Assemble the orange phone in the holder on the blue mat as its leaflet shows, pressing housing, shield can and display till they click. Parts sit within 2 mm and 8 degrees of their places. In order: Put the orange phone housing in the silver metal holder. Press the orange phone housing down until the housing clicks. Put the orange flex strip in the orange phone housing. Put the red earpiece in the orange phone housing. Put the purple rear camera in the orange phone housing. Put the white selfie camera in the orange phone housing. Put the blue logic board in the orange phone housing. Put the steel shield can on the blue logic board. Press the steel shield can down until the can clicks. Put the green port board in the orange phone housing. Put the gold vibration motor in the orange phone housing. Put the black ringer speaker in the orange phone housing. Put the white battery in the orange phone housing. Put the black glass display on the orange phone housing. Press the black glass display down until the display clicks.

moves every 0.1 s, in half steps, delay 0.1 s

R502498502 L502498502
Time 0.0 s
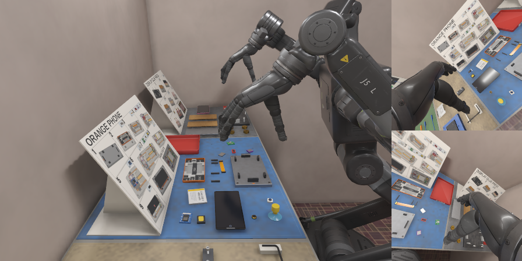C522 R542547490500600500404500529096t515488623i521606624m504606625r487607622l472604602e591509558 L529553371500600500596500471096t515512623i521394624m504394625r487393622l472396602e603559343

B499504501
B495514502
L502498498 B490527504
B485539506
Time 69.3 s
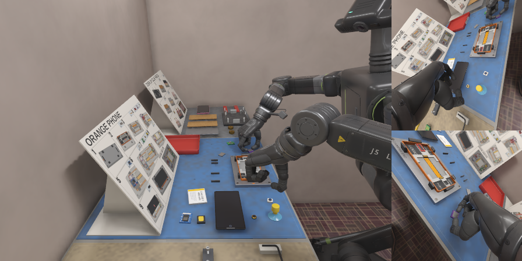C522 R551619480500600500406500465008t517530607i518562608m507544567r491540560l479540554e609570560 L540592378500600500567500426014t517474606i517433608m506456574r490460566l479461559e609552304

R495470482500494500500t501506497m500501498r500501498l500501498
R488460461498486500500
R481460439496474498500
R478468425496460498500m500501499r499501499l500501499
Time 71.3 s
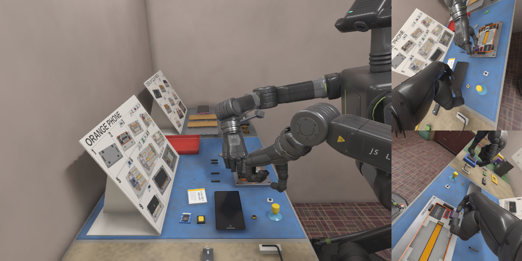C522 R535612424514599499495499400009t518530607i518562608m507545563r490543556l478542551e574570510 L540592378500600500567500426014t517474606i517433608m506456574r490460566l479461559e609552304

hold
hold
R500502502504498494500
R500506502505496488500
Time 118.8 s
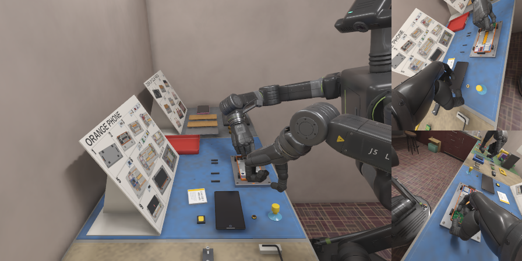C522 R551614456531595496495497400012t518528607i517565609m506545563r490543556l478542551e587575538 L540592378500600500567500426014t517474606i517433607m506456574r490460566l478461560e608553304

Rt500501499i500498499
Rt500500499i500501501
Rt500499499i500502500
Rt499498500i499503500
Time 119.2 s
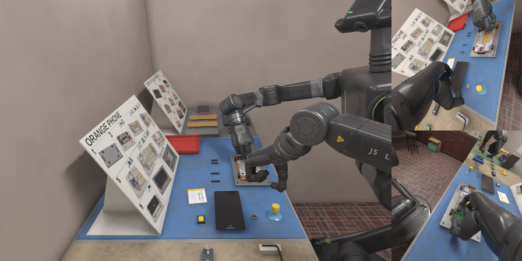C522 R550614456531595496495497400012t518528607i517565608m506545563r490543556l478542551e587575538 L540592378500600500567500426014t517474606i517433607m506456574r490460566l478461560e608553304

Ri499503500m500500501r500499501l500500501
Rm500499505r500498504l501498503
Rm500499506r500499504
Rl500499503
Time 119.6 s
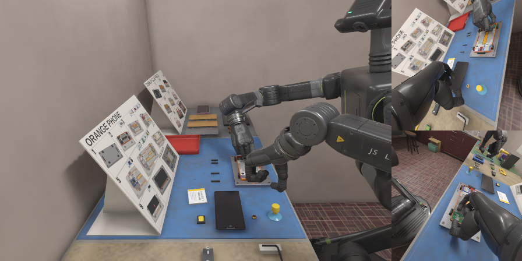C522 R550614456531595496495497400015t517526607i517568608m506545564r490542557l478542552e587575538 L540592378500600500567500426014t517474606i517433607m506456574r490460566l478461560e608553304

Rt500501500r500500502l500500502
hold
Rr500499501
R502492502 L498502504500504500500t500495500i500504500
R502480504 L490514508500514500500
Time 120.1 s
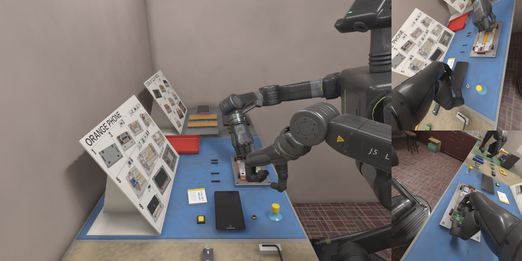C522 R550614456531595496495497400015t517527607i517568608m506544569r490541561l478540555e587575538 L540592378500600500567500426014t517474606i517433607m506456574r490460566l478461560e608553304

R501462516500504502500t500499500m500500502r500500501l500500501 L480536511500524500500t500499500i500501500
R500446536500510504500m500500503r500500502l501499503e513466531 L477560513500534502500t500498499i500502499m500500499r500500498l501500499
R499440556500518508500i500499499m500500504r500499503 L479574513500532502500t500501500i500501500m499500500r500500499l501500500
R499442572503530512500m500500503r500499503l501499503 L486576511500524502500t500501500i500501500m499500500
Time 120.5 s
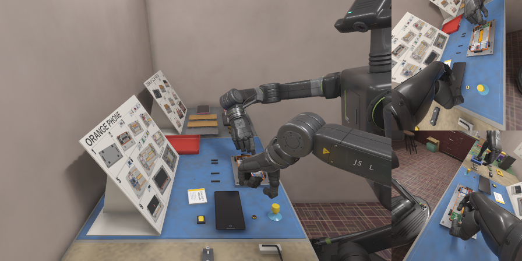C522 R550608459530595495492497400015t517526607i517568608m506544570r490541562l478540556e588572541 L536599379500600500555500417010t517471606i518436607m506456574r490460566l478461560e603554305

R500452580505538514500m500500502r500500502l500500502 L492564506500512500500t501498499i501503499m500500499r500500499l500500499
R500460580507544516500r500500502l500500501 L498546504t501500500i500501500m501500500r500500501l500500501
R498468580507546516500m500500501 L500526502t500497499i500502499m500500499r500500499l500500499
R498472582509548516500e573468557 L502512500t500500501i500499501m500500501r500500501l500500501
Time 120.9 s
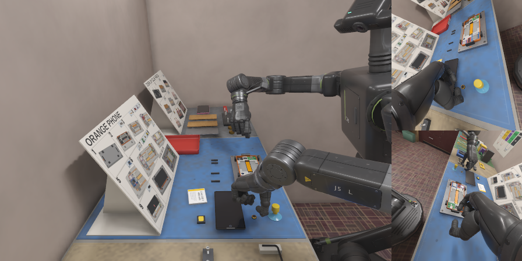C522 R549598474519598492469498405015t517526607i517568608m506544573r490540565l479539559e600566554 L534612381500600500545500411007t518469606i518438607m506457573r490460565l479461559e599556306

R498476580511546516500 Li500499501
R498478580513546515500 Lt500500501
R499484574511542514500
R499488566510534510500
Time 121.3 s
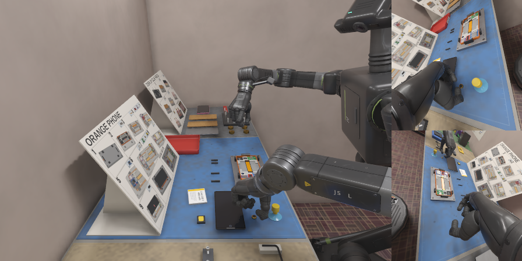C522 R547593490506600495440499420015t517526607i517568608m506544574r490540566l479539559e614560564 L534614381500600500545500411007t518469606i518437608m506457574r490460566l479461560e599557306

R498492552508524506500
R498494540504514504500
R501496524502506502500
hold
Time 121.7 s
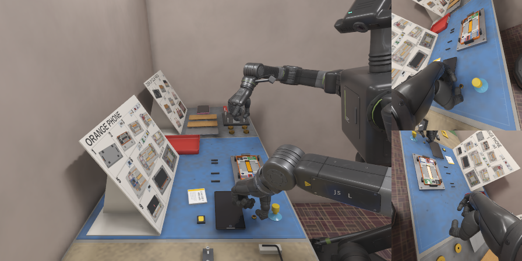C522 R546592501500600499426500433015t517526607i517568608m506544574r490540566l479539559e622558568 L534614381500600500545500411007t518469607i518437608m506457574r490460566l479461560e599557306

R502498504
hold
hold
R502498500 L502504502
L502510502
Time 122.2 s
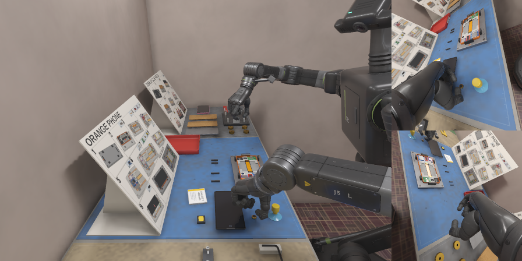C522 R546592503500600500426500433015t517526607i517568608m506544574r490540566l479539559e623558568 L534614381500600500545500411007t518469607i518437608m506457574r490460566l479461560e599557306

L500514502
L500514500
L502514500
L502512500
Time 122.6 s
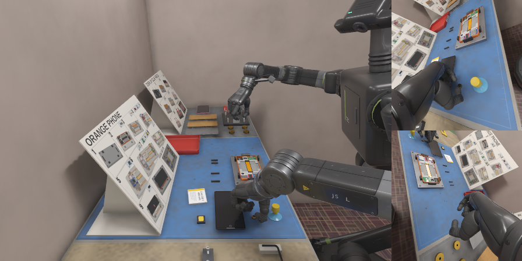C522 R546592503500600500426500433015t517526607i517568608m506544574r490540566l479539559e622558568 L533617381500600500545500411007t518469607i518437608m506457574r490460566l479461560e598557306

L502506500
L502504500
hold
hold
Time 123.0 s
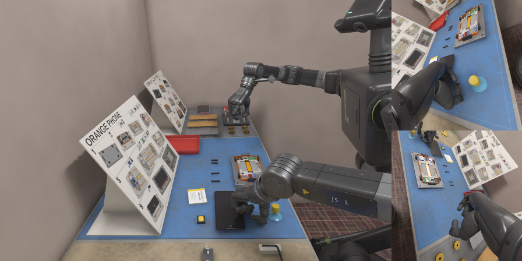C522 R546592503500600500426500433015t517526607i517568608m506544574r490540566l479539559e622558568 L533619381500600500545500411007t518469607i518437608m506457574r490460566l479461560e598557306

hold
Lt500495500i500505500
hold
Li500505500
Lt500499500i501505500
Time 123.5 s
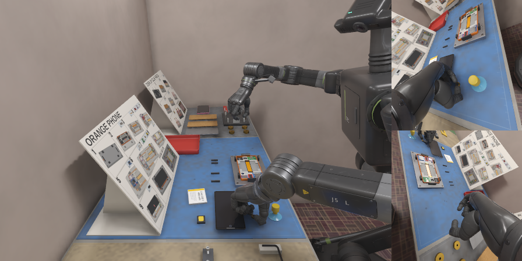C522 R546592503500600500426500433015t517526607i517568608m506544574r490540566l479539559e622558568 L533619381500600500545500411001t517465607i518440608m506457574r490460566l479461560e598557306

Lt500501499i500502499
Lt501499497i501504497m500500498r500500498l500500498
Lm500500497r500500497
Lt501496498i501504498m500500497l501500497
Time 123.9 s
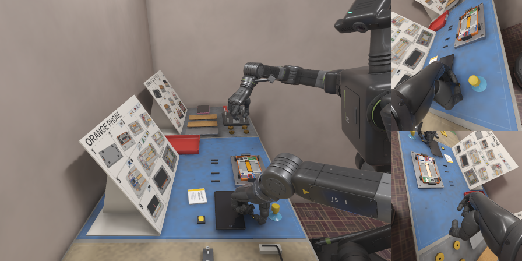C522 R546592503500600500426500433015t517526607i517568608m506544574r490540566l479539559e622558568 L533619381500600500545500411001t518466605i519443607m506457572r490460564l479461558e598557306

Lt500496499m500500497r500500497
Lt500495499i501505499m500500497r500500497l501500498
Lt500494498i501505498m500500497l500500498
L502496502i501506497m500500497r500500497l500500498
